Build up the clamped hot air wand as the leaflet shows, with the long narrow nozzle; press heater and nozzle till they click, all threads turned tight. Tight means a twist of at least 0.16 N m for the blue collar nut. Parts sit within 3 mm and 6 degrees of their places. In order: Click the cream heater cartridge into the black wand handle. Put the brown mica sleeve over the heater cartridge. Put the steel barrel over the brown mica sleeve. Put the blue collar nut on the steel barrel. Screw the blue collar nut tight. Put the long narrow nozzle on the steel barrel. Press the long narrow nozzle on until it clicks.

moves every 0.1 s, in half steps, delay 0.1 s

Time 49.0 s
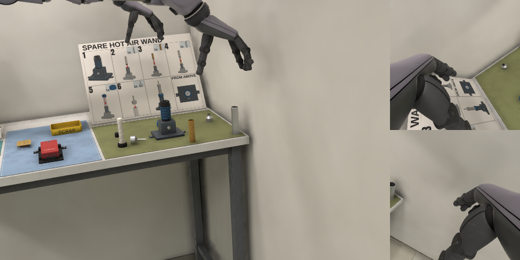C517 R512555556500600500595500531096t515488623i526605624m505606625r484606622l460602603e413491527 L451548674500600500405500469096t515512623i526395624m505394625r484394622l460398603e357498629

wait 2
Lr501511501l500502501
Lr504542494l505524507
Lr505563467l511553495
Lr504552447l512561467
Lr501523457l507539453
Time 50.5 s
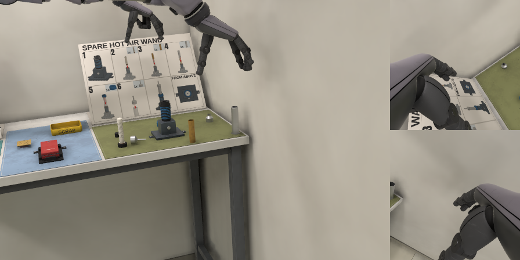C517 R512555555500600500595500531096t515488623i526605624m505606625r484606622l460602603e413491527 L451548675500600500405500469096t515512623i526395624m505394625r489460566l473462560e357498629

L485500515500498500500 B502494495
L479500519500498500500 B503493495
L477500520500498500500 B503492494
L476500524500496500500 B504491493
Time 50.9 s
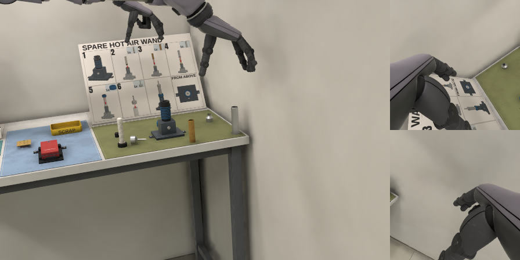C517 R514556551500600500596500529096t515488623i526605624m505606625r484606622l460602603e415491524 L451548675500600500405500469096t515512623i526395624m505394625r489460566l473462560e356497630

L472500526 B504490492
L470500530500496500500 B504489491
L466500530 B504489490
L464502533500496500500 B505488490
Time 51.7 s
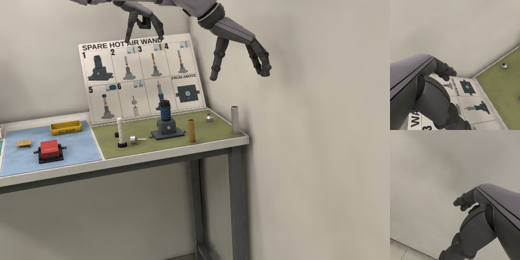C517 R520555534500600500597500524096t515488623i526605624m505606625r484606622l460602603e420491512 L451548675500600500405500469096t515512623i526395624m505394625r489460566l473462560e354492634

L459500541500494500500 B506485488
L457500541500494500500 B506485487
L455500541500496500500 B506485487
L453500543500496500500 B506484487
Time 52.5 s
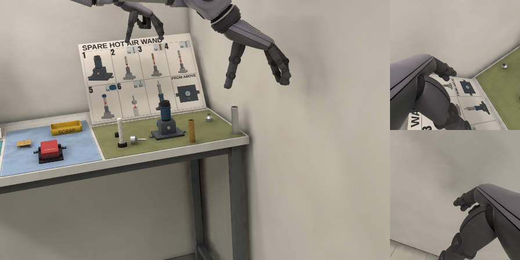C517 R528555510500600500599500516096t515488623i526605624m505606625r484606622l460602603e426491496 L451548675500600500405500469096t515512623i526395624m505394625r489460566l473462560e354478639

L457500539500494500500 B506485488
L459500539500494500500 B506486488
L460502537500496500500 B506486488
L462500537500496500500 B505486489
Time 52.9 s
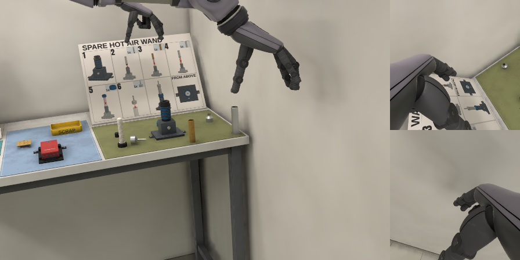C517 R531555498500600500599500513096t515488623i526605624m505606625r484606622l460602603e428491488 L451548675500600500405500469096t515512623i526395624m505394625r489460566l473462560e357469640

L462500535500496500500 B505487490
L464500533500496500500 B505488490
L468500532500496500500 B505489490
L472500528500496500500 B504489491
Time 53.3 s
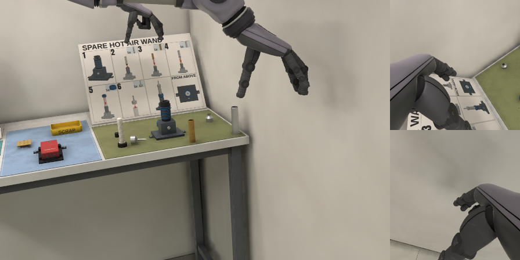C517 R533556488500600500600500510096t515488623i526605624m505606625r484606622l460602603e430491481 L451548675500600500405500469096t515512623i526395624m505394625r489460566l473462560e361461640

L472500526 B504490493
L474500524500498500500 B504491493
L479500521500496500500 B503492493
L481500517 B503493494
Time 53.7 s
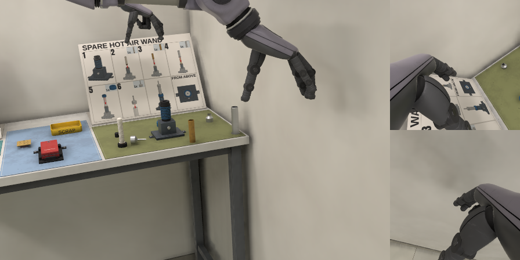C517 R534555480500600500600500507096t515488623i526605624m505606625r484606622l460602603e431491476 L451548674500600500405500469096t515512623i526395624m505394625r489460566l473462560e365456639

L483500513 B502495496
L489498513 B502496497
L491500511500498500500 B501497497
L492502505 B501497498
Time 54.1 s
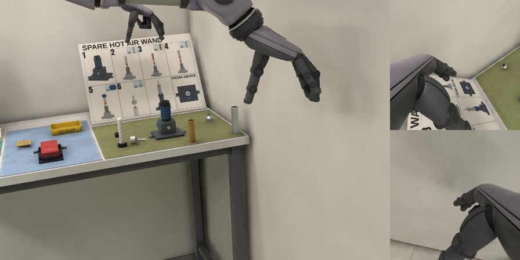C517 R535555476500600500600500506096t515488623i526605624m505606625r484606622l460602603e432491473 L451548674500600500405500469096t515512623i526395624m505394625r489460566l473462560e367453639

L496500502
hold
hold
hold
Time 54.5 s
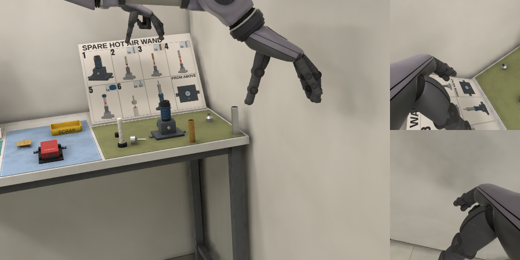C517 R535555474500600500600500505096t515488623i526605624m505606625r484606622l460602603e432491472 L451548674500600500405500469096t515512623i526395624m505394625r489460566l473462560e368452638

L500500500
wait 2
R500502500 L500502500
R500510500e500510500 L500510500e500510500
R500522500e500524500 L500522500e500522500
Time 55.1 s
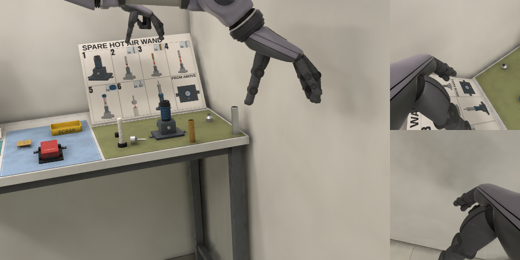C517 R535556474500600500600500505096t515488623i526605624m505606625r484606622l460602603e432491472 L451548674500600500405500469096t515512623i526395624m505394625r489460566l473462560e368453638

R500534500e500536500 L500536500e500534500
R500544500e500540500 L500546500e500548498
R500552500e502542498 L500552500e502556494
R500552498e502542498 L500552500e500554494
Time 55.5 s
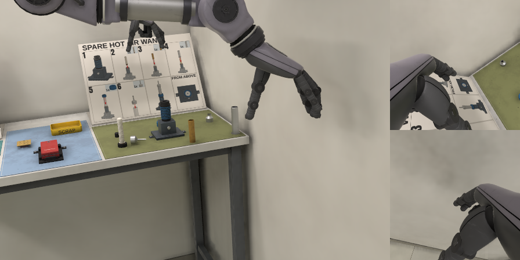C517 R535564474500600500600500505096t515488623i526605624m505606625r484606622l460602603e432498472 L451557674500600500405500469096t515512623i526395624m505394625r489460566l473462560e368460638

R500544500e500542500 L500544500e500546498
R500540500e500542500 L502540500e500540500
R500540500e500540500 L500538500e500538502
R500540500e500540500 L500538500e500538502
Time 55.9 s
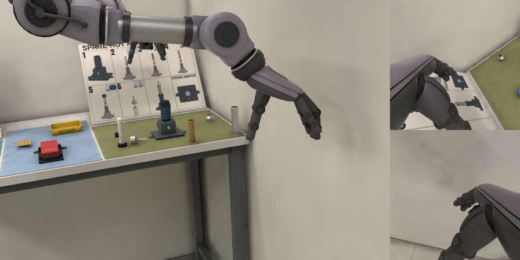C517 R535574474500600500600500505096t515488623i526605624m505606625r484606622l460602603e433507471 L451567674500600500405500469096t515512623i526395624m505394625r489460566l473462560e368471637

R500540500e500540500 L500540500e500540500
R500540500e500540500 L502540500e500542500
R500540500e500542500 L500542500e500542500
R500540500e500542500 L500540500e500540502
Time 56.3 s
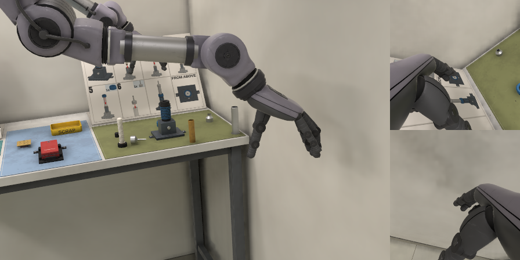C517 R535583474500600500600500505096t515488623i526605624m505606625r484606622l460602603e433516471 L451575674500600500405500469096t515512623i526395624m505394625r489460566l473462560e368480637

R500534500e498542502 L500534500e500532506
R500522500e496536502 L500522500e499516510
hold
hold
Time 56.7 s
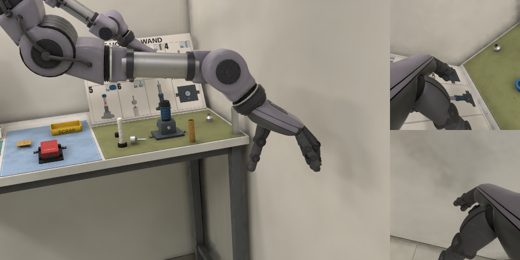C517 R535589474500600500600500505096t515488623i526605624m505606625r484606622l460602603e432525472 L451582674500600500405500469096t515512623i526395624m505394625r489460566l473462560e368486638

hold
hold
hold
L497490486t500498501i500502501m500502500
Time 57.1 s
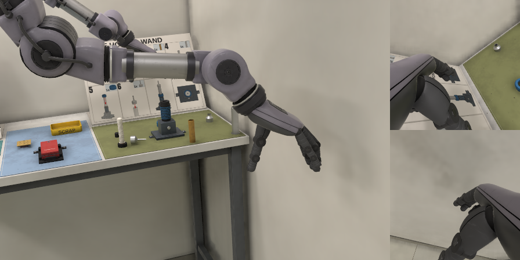C517 R535589474500600500600500505096t515488623i526605624m505606625r484606622l460602603e432525472 L451581674500600500405500469096t515512623i526395624m505394625r489460566l473462560e368486638

L494480464t500495501i499505501m500506500
L488488435t500492501i499508501m500509500
L482502411t500490501i499510500m500510500
L479510391t500489500i499510500m500511500
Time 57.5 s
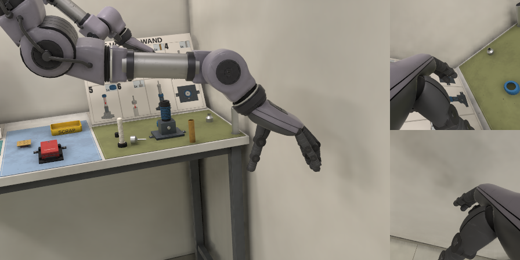C517 R535589475500600500600500505096t515488623i526605624m505606625r484606622l460602603e432525472 L449579664500600501405500469089t515506624i525402626m505401625r489460566l473462560e365481639

L476512385t500489500i499510500m500511500
L476512383t500489500i499510500m500511500
L478512385t500489500i499511500m500511500
L478512385t500489500i499511500m500511500
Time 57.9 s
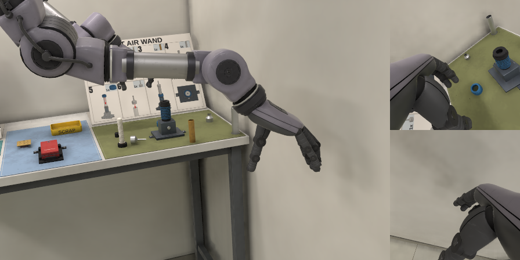C517 R535589474500600500600500505096t515488623i526605624m505606625r484606622l460602603e432525472 L444581640500600501405500469062t515492624i524415626m505415625r489460566l473462560e355486633

L478514381t500489500i499511500m500511500
L478514383t500490500i499511500m500511500
L478514385t500491500i499506500m500505500
L481516395t500497500i500505500m500505500
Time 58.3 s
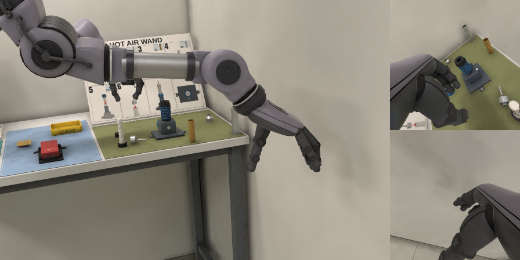C517 R535589474500600500600500505096t515488623i526605624m505606625r484606622l460602603e432525472 L439584614500600501405501469036t515479625i523429626m505428625r489460566l473462560e342503611

L484520411t500497500m500503500
L490526441t500497499i500504499m500503499
L494530468t501485497i499508498m500507498r500500497l500500498
L497522488t500499500i500500499m500501500r500500499l500500499
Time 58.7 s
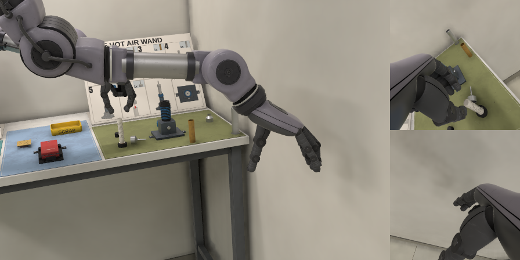C517 R535589474500600500600500505096t515488623i526605624m505606625r484606622l460602603e432525472 L436589597500600501405500469027t515475624i522433625m505432625r489460566l473462560e337514582

Lt500494499i500502500m500503500r500500499l500500499
Lt499506501i500496501m500497501r500500502l500500501
L498500500r500500501
hold
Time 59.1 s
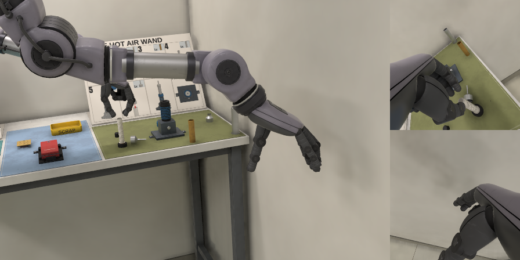C517 R535589474500600500600500505096t515488623i526605624m505606625r484606622l460602603e432525472 L436591597500600500405500469022t515471624i522434625m505434625r489460566l473462559e337516579

hold
L500514502
L502526504
L502528502
